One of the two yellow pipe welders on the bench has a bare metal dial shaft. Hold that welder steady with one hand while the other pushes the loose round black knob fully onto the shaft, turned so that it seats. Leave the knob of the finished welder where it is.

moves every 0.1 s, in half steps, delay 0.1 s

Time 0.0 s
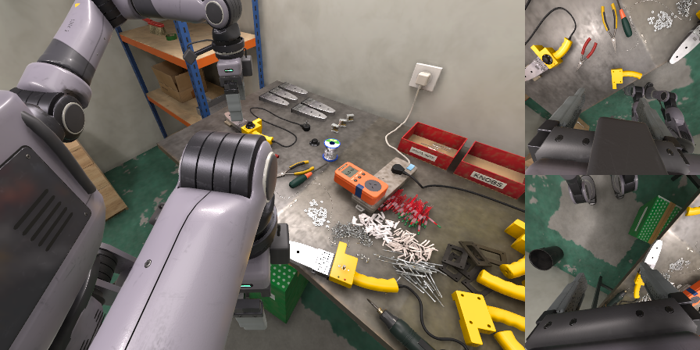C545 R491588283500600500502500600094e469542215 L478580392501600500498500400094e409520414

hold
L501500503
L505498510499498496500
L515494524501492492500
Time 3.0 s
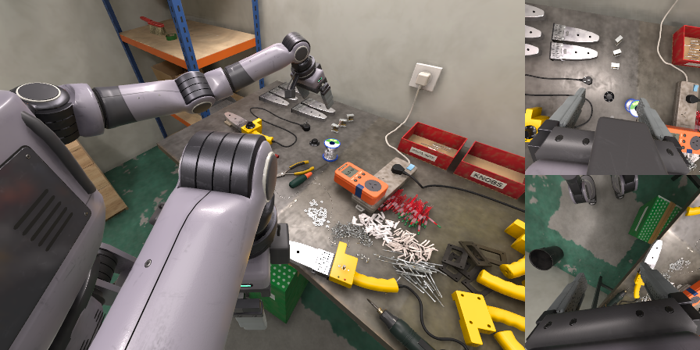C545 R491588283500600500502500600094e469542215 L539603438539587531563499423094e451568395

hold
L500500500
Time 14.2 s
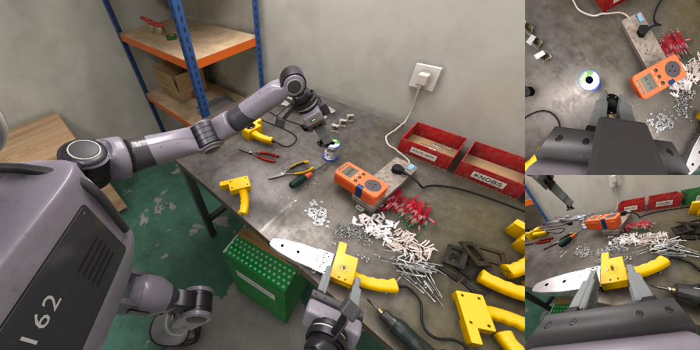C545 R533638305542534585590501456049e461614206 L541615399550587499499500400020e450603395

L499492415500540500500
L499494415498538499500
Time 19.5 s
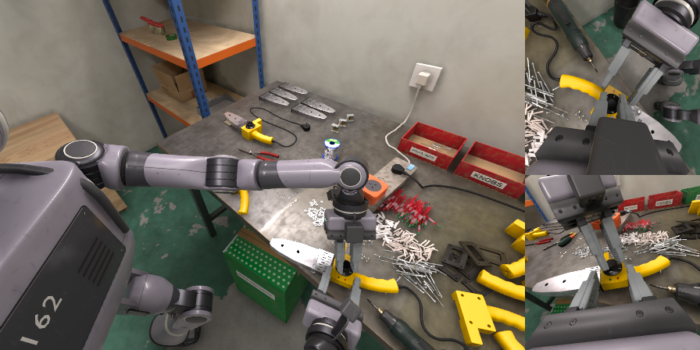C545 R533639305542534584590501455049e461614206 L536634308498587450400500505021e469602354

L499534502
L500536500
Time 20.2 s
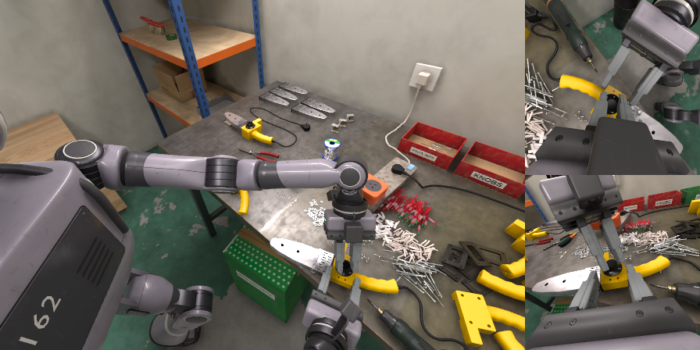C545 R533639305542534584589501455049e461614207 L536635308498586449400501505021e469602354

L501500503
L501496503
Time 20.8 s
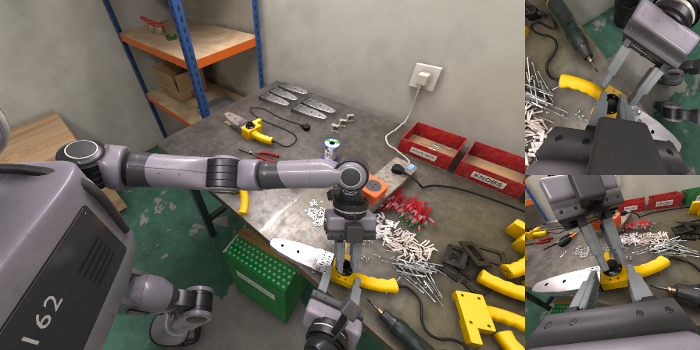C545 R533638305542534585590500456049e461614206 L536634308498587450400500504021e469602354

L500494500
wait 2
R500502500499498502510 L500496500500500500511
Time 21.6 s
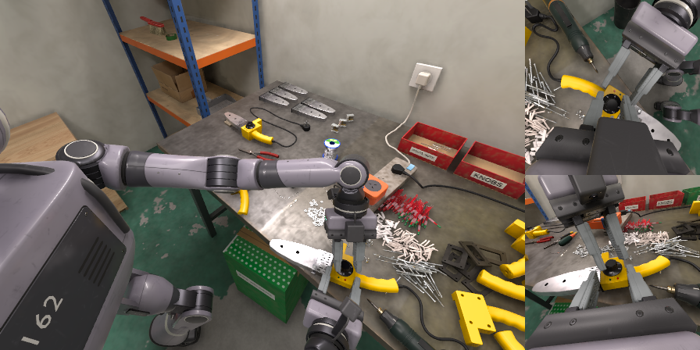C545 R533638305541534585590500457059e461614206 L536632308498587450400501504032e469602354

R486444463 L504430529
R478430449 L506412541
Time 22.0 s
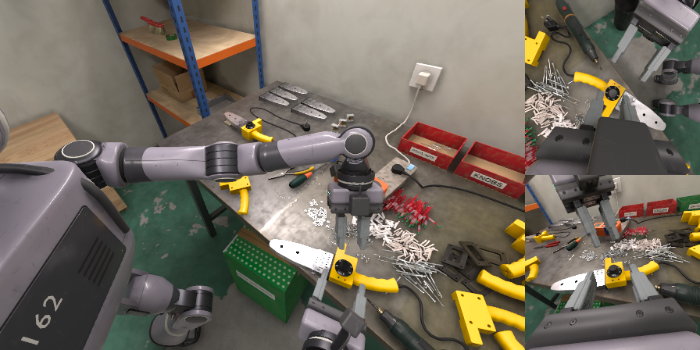C545 R529626296541534585590501456059e461607196 L537617315498587450400500504032e470593355

R484454462 L507440528
R492476482500500500500 L503470516
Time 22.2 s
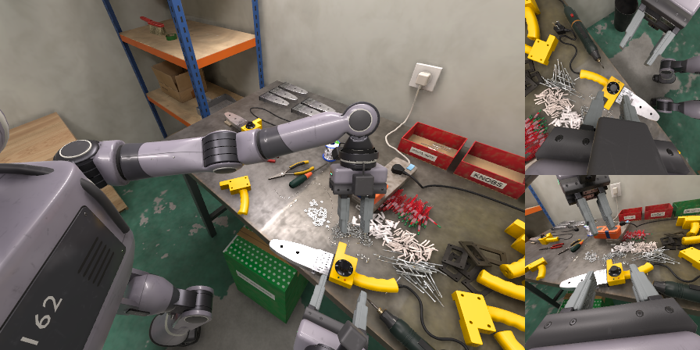C545 R527620291541534585590501456059e460603190 L538609318498587450400500504032e471586355

R498490495
hold
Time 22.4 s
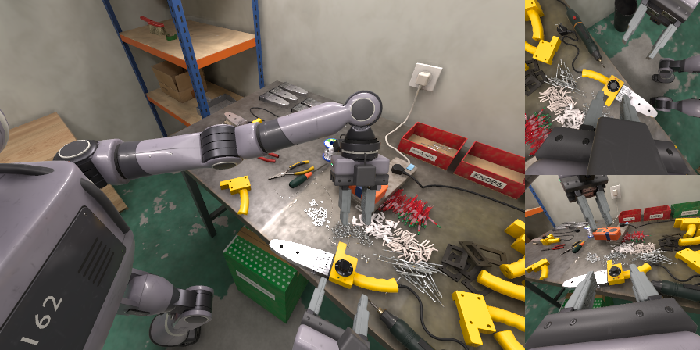C545 R526617290541534584590501456059e459602187 L538606320498587450400500505032e471581355

hold
R500500500
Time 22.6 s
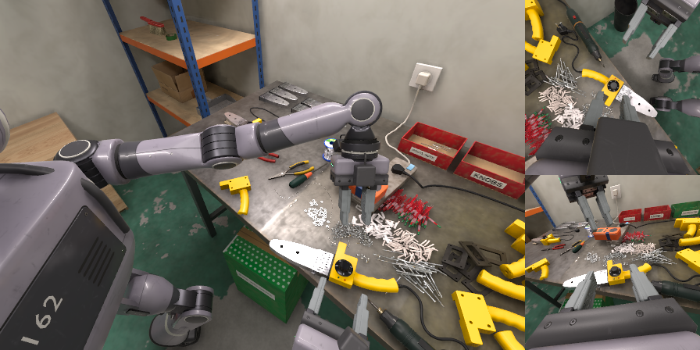C545 R526617290541534584590501456059e459601187 L538606320498587450400500504032e471582355

hold
hold
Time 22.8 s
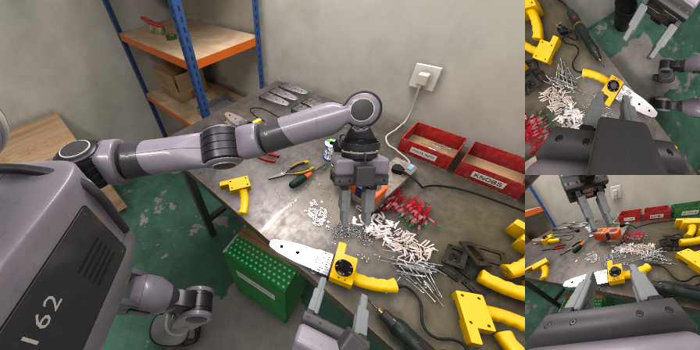C545 R526617290541534585590501456059e459601187 L538606320498587450400500504032e471582355

hold
hold
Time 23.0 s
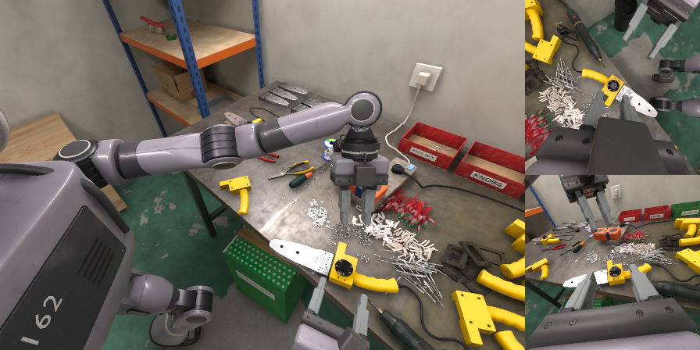C545 R526617290541534585590501456059e459601187 L538606320498587450400500504032e471582355

hold
hold
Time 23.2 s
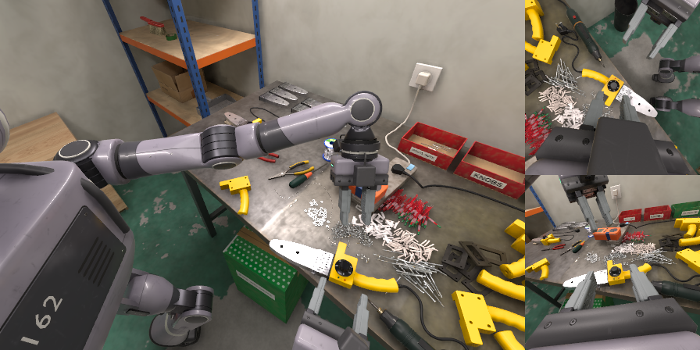C545 R526617290541534585590501456059e459601187 L538606320498587450400500504032e471582355

done
